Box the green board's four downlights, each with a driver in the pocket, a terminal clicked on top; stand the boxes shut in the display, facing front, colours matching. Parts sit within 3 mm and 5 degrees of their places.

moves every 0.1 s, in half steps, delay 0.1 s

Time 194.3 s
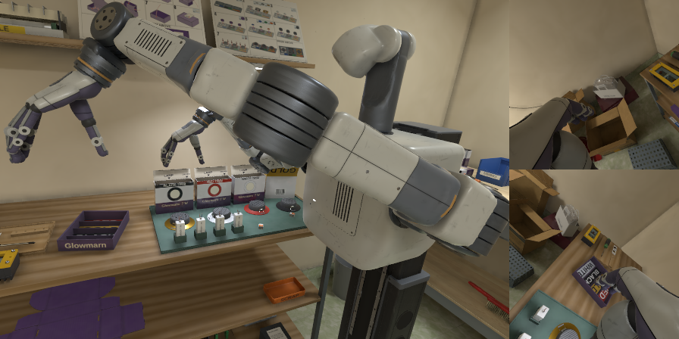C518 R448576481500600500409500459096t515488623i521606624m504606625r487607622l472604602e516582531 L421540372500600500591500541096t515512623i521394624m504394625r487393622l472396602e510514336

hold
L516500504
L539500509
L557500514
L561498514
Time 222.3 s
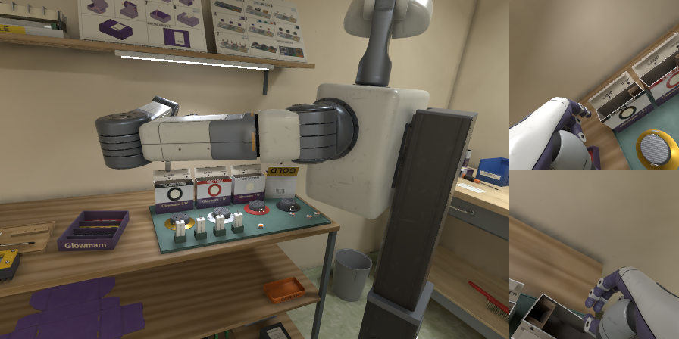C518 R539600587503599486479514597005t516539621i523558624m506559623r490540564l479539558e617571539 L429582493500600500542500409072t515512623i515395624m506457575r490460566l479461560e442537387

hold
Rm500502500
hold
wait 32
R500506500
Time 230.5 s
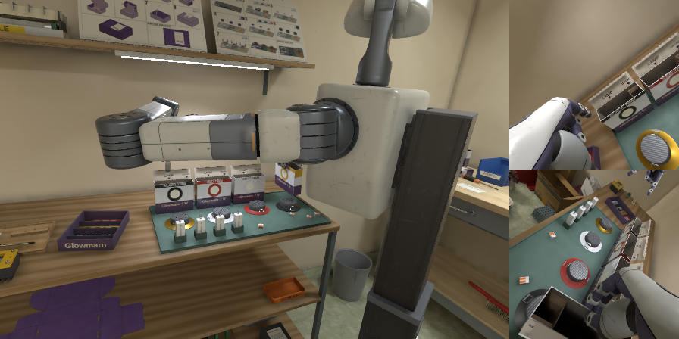C518 R542597562511599507416513448000t515541624i523552625m506553625r490543556l478542551e627562541 L429582492500600500542500409072t515512623i515395624m506457575r490460566l479461560e442537387

R503512508500426500500
R504512510501426498500
R506512513500426500500e452486517
R506512513500426500500e461468523
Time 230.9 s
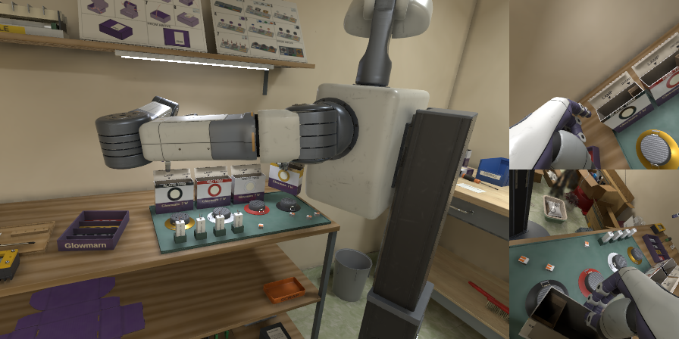C518 R542600564506599512451513414000t515541624i523552625m506553625r490543556l478542551e617564543 L429582493500600500542500409072t515512623i515395624m506457575r490460566l479461560e442537387

R508512518500426500500e466456525
R507514520500426500500e466450525
R505514524500426500500e463452522
R504514528500430500500e463456517
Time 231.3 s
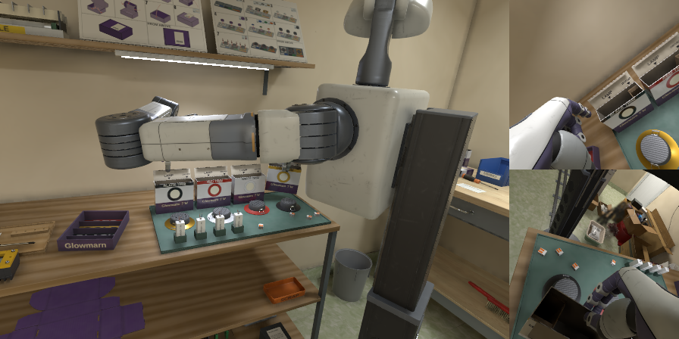C518 R543602567500599513498513401000t515541624i523552625m506553625r490543556l478542551e610557548 L429582493500600500542500409072t515512623i515395624m506457575r490460566l479461560e442537387

R499516530500442500500e463470511
R497516529500456500500e467478508
R497510518500476500500e479488504
hold
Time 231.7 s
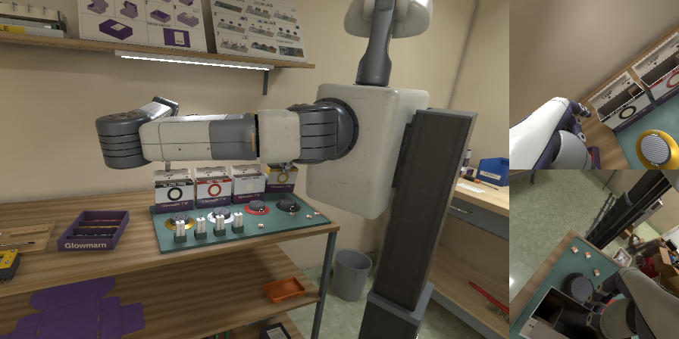C518 R543605572494599512537513408000t515541624i523552625m506553625r490543556l478542551e603550551 L429582492500600500542500409072t515512623i515395624m506457575r490460566l479461560e442537387

hold
R501500498503500499500
hold
hold
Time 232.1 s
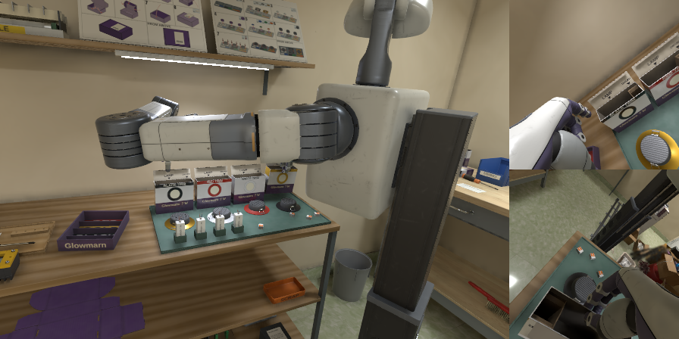C518 R543606573494599512541513410000t515541624i523552625m506553625r490543556l478542551e602549551 L429582493500600500541500409072t515512623i515395624m506457575r490460566l479461560e442537387

hold
hold
R500500500
hold
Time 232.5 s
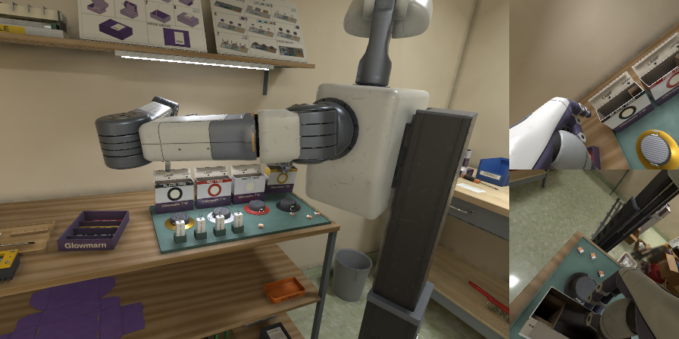C518 R543606573495599512541514410000t515541624i523552625m506553625r490543556l478542551e602549551 L429582493500600500541500409072t515512623i515395624m506457575r490460566l479461560e442537387

hold
Rt501515494i499493497
hold
hold
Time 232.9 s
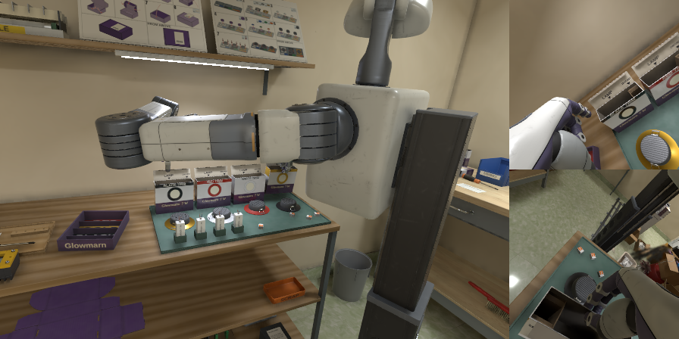C518 R543606573495599512541514410000t515541624i523552625m506553625r490543556l478542551e602549551 L429582492500600500542500409072t515512623i515395624m506457575r490460566l479461560e442537387

hold
hold
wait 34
R496514498498502495500e487496501
R494526498496504488500e469494502
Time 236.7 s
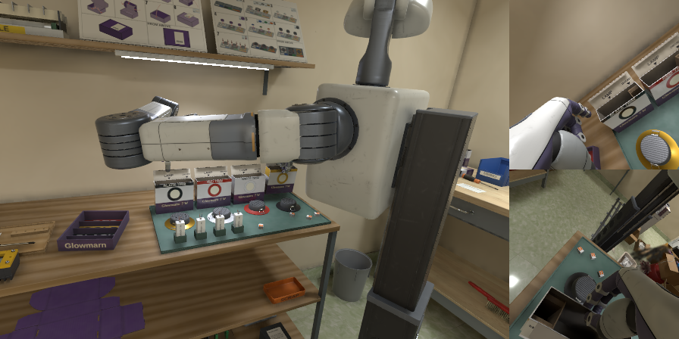C518 R543606573495599512541513410000t515541624i524552625m506553625r490543556l478542551e602549551 L429582493500600500541500409072t515512623i515395624m506457575r490460566l479461560e442537387

R494530500
R497522501
R502516501
R503512499
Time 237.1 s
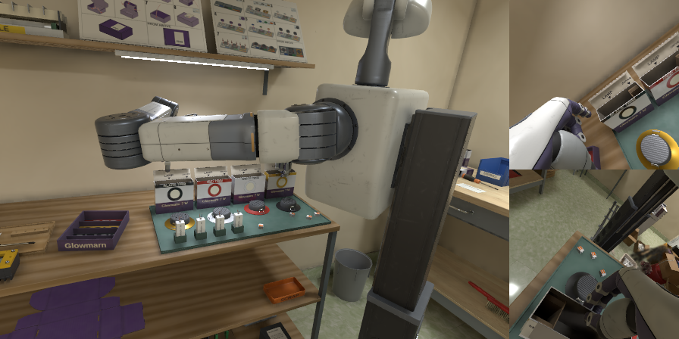C518 R543611573500599511540510409000t515541624i524552625m506553625r490543556l478542551e598549551 L428582493500600500542500409072t515512623i515395624m506457575r490460566l479461560e442537387

hold
Ri498493498m499492496
hold
hold
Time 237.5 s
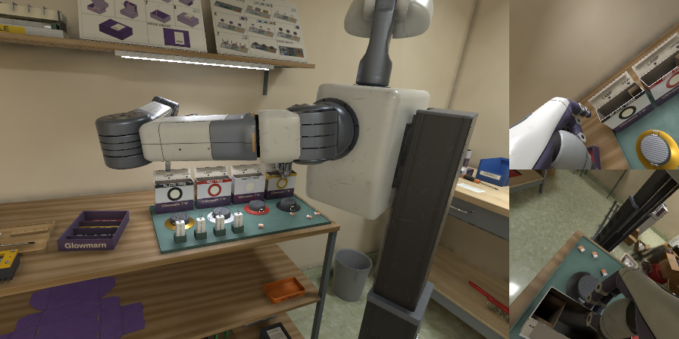C518 R543612573500599511540510409000t515541624i524552625m506553625r490543556l478542551e598550551 L429582492500600500541500409072t515512623i515395624m506457575r490460566l479461560e442537387

hold
hold
hold
hold
hold
hold
hold
hold
hold
hold
hold
hold
hold
hold
hold
hold
hold
hold
hold
Ri498492497m500493496
hold
hold
hold
hold
hold
hold
hold
hold
hold
hold
hold
hold
hold
hold
hold
hold
hold
hold
hold
Ri497492496
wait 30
Rt500514495m500494497
hold
hold
hold
hold
hold
hold
hold
hold
hold
hold
hold
hold
hold
hold
hold
hold
hold
hold
hold
hold
hold
hold
hold
hold
hold
Rt501515494i499492497
hold
hold
hold
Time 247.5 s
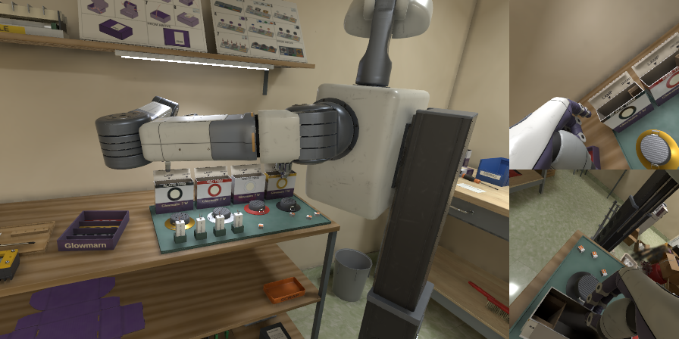C518 R543612573500599511540510409000t514541624i524552625m506553625r490543556l478542551e598550551 L429582492500600500542500409072t515512623i515395624m506457575r490460566l479461560e442537387

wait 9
Rt501514495
Rt501507498i499496499m500497499
Rt500499500i500501500m500501500
Rt500498500i500503500m500502500
R500496500t500496500i500505500m500504500
R503472499t500490500i500512500m500511500r500498502l500499502
R504444491498500499500i500510500m500509500r500499504l500499503e512474507
R504422465496496498500i500506500r500498507l501498506e523448512
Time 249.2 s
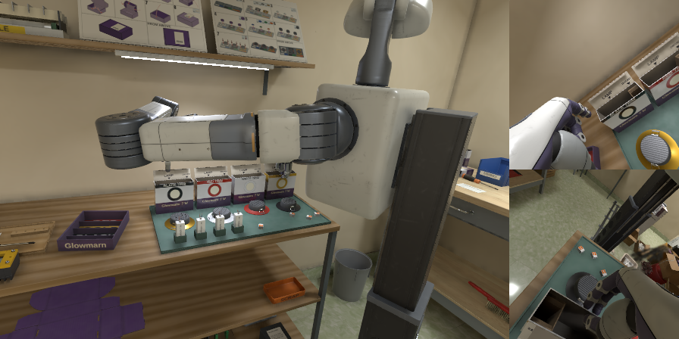C518 R543611573500599511540510409008t514535624i524558625m506558625r490543556l478541551e598549551 L428582493500600500542500409072t515512623i515395624m506457575r490460566l479461560e442537387

R504420432494490500500t501498500l501499504e530438512
R498442398491484501500r500500504l500500503e527450509
R491470380489480500500m501501500r500500502l500500502e512482503
R470488382487480499500r500500502e480502501
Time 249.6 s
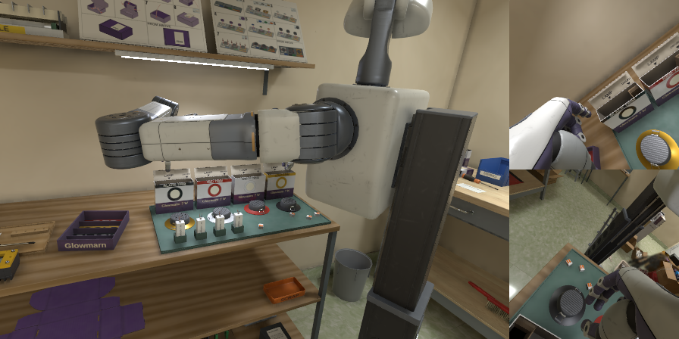C518 R543596562499600508545507411020t515529624i524564625m506564625r490541563l478540557e603539553 L429582492500600500541500409072t515512623i515395624m506457575r490460566l479461560e442537387

R449490402487482499500e455508499
R436490440492488499500r500500502l501500501e434502499
R438492473494492498500r500499501e432490498
R459494494r500499501e455484499
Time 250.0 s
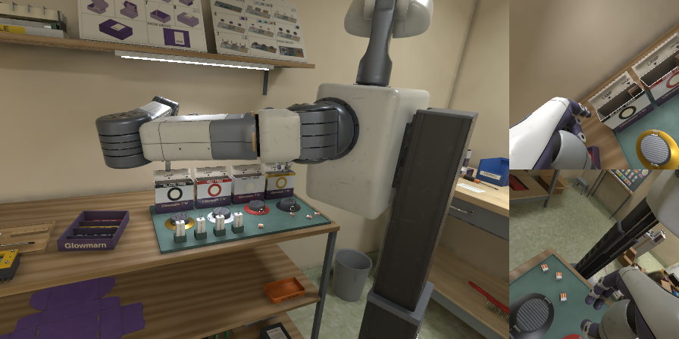C518 R535594542500600501556501417020t515529624i524564625m507565625r490541565l478540558e597539553 L429582492500600500542500409072t515512623i515395624m506457575r490460566l479461560e442537387

R483498500l500499501
hold
hold
hold
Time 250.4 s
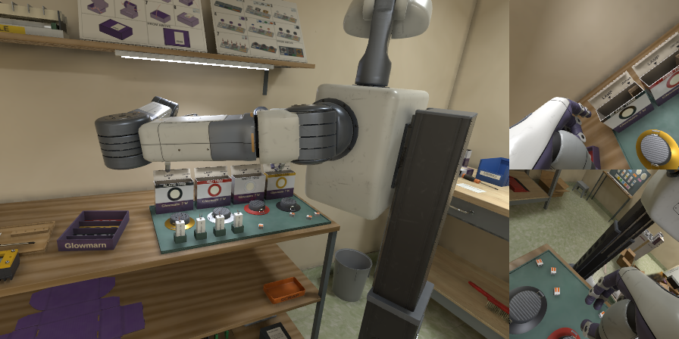C518 R530593541500600500557499418020t515529624i524564625m507565625r490540566l478539560e591537553 L429582493500600500541500409072t515512623i515395624m506457575r490460566l479461560e442537387

hold
hold
hold
Rt500497501i500505501m499497499
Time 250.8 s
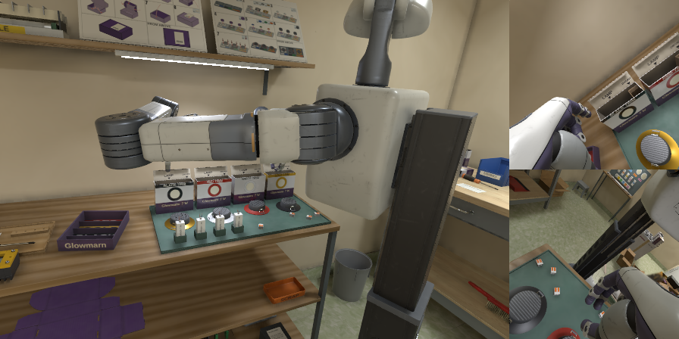C518 R529593541500600500557500418020t515529624i524564625m507565625r490540566l478539560e591538553 L428582492500600500541500409072t515512623i515395624m506457575r490460566l479461560e442537387

Rt500485503i498518503m499486488
Rt500471501i496531501m499479470
Rt500465498i493533497m500483457
Rt500473496i494523495m501496467
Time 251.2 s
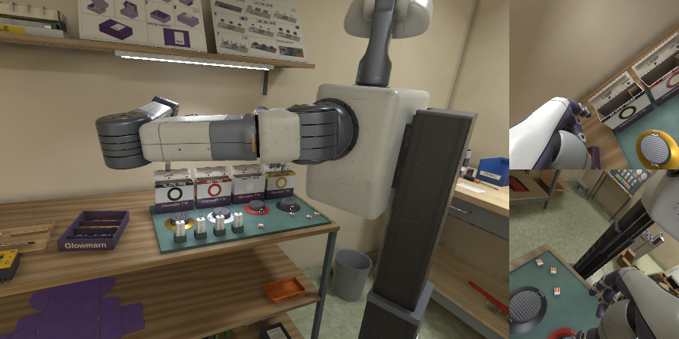C518 R530593541500600500557500418044t515508627i521589628m505546602r490540566l478539560e591538553 L429582492500600500542500409072t515512623i515395624m506457575r490460566l479461560e442537387

Ri495511497m501501482
Rm500501493
Rm500499497
hold
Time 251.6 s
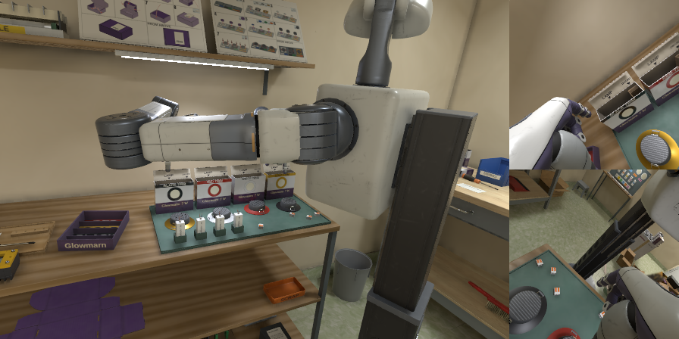C518 R530593541500600500557500418072t515488623i515606624m506544575r490540566l478539560e591538553 L429582492500600500542500409072t515512623i515395624m506457575r490460566l479461560e442537387

hold
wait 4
R493516475500494500500t500508501i500496501
R485532451503486499500t500517502i500489502
R477550424504468495500t500516501i500487501
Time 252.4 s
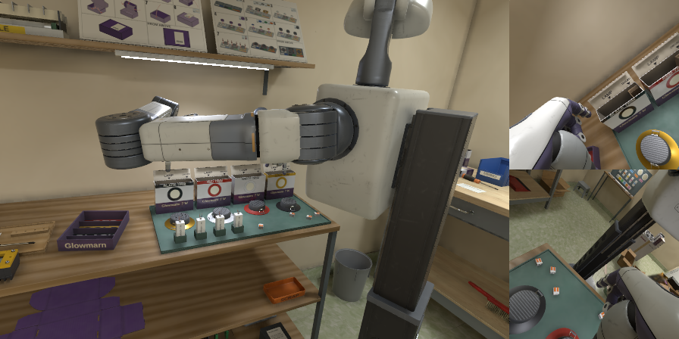C518 R529595539500600500559500419066t515492624i515602625m506544574r490540566l478539560e591538553 L429582493500600500541500409072t515512623i515395624m506457575r490460566l479461560e442537387

R472558409507450494500t500512500i500487500e425516483
R472562404507440492500t500511500i500489500e404504476
R472558409509438493500t500513500i500488500e402494471
R476556410510436496500t500513500i500488500e397496462
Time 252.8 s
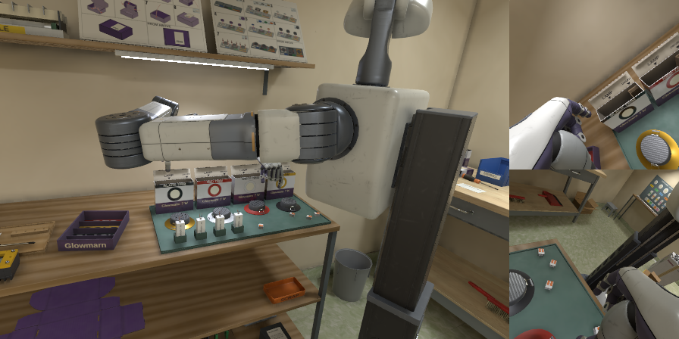C518 R524606522504600505582500442039t515510625i515586625m506544574r490540566l478539560e577541550 L428582493500600500542500409072t515512623i515395624m506457575r490460566l479461560e442537387

R477556413510436496500t500510500i500488500e400510453
R478558411510440497500t500498500i500499500e403518446
R476560415510446497500t500503499i500494499m500500499r500500499l501501499e404510439
R482558432507458499500t500503500i500495500m500500499r501500500l501500500e421508444
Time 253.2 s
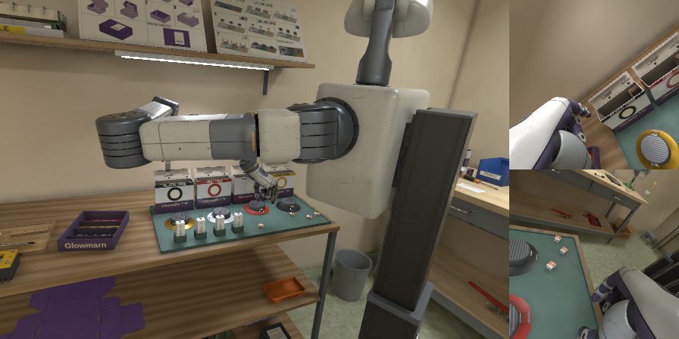C518 R519618505503599514598500480026t515518625i515575626m506544574r490540566l478539560e558542541 L429582492500600500542500409072t515512623i515395624m506457575r490460566l479461560e442537387

R488552456504472500500t500504500i500495500m501500500r500501500
R495532481t500501500i499500500m500500501r500500501
R500514494t500507499i500493499m500500499r500500499l500500499
Rt500502500i500499500m499500500r500499500l500501500
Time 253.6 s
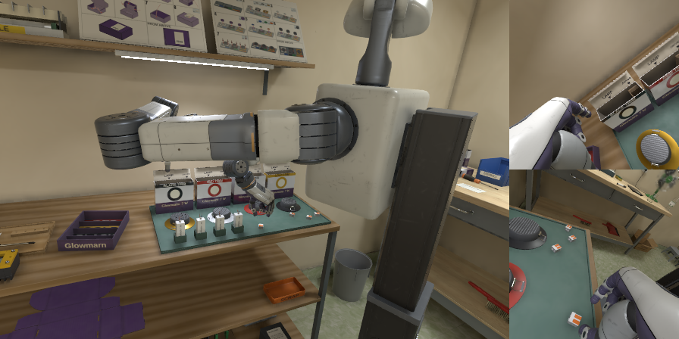C518 R516626498501599517600500497019t515523624i515571625m507543574r490540566l479539560e546545533 L428582492500600500542500409072t515512623i515395624m506457575r490460566l479461560e442537387

Rt501505499i501494499r500500499l500500499
Rt500498500i500502500m500500501r500500501l500500501
hold
Ri499503501
